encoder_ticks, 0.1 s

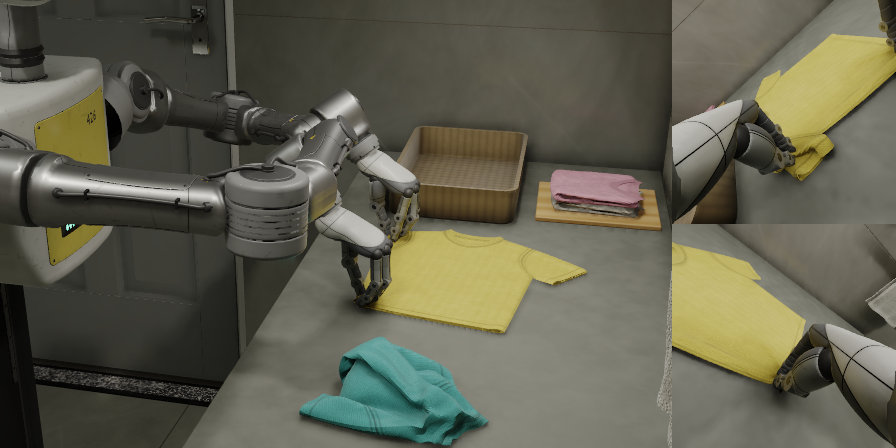R joints 87 19 -76 97 -130 97 -76, 543 105 17, 3 0 -100, 98 -18 3, 0, tips 17 43 135, 18 58 135, 6 54 135, -11 51 132. L joints 15 68 -19 133 47 -72 43, 546 353 18, 3 0 -100, -98 18 -3, 0, tips 17 -41 135, 25 -54 136, 9 -54 136, -11 -52 132. Torso joints 545. Base. Camera 798 -1297 726, -20 90 -38, 98 21 0
3040,2261,1185,3155,569,3154,1187,0,17,43,135,18,58,135,6,54,135,-11,51,132,2217,2827,1832,3564,2578,1228,2538,0,17,-41,135,25,-54,136,9,-54,136,-11,-52,132,545,0,0,2048

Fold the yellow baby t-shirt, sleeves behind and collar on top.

3038,2261,1183,3154,569,3152,1188,0,21,77,118,22,39,127,5,43,131,-11,51,132,2216,2824,1829,3563,2575,1230,2538,0,22,-77,118,20,-34,127,6,-41,130,-11,-52,132,544,0,0,2048
